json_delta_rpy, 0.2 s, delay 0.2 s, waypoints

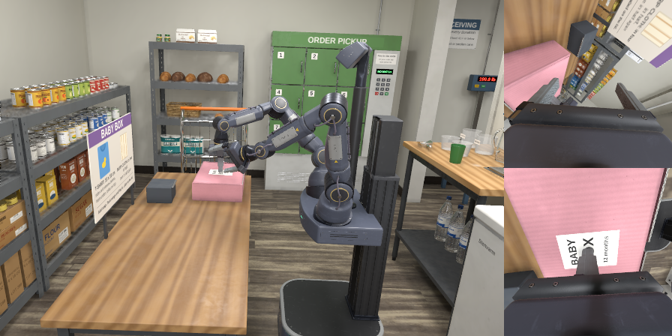R 565 -147 100, 0 0 -100, -100 -1 0, 0. L 545 99 218, 83 -43 -36, 50 30 81, 110. Base. Camera 382 1615 666, 2 -95 -30, -100 -3 4

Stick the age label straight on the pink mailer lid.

{"right": {"position": {"x": -33.6, "y": -0.5, "z": 4.4}, "rotation": {"roll": 0.5, "pitch": -0.4, "yaw": 0.0}}, "left": {"position": {"x": -0.3, "y": 0.4, "z": -0.2}, "rotation": {"roll": 0.1, "pitch": 0.0, "yaw": 0.0}}, "base": {"forward": 0.1, "left": -0.2, "turn_left": 0.0}}
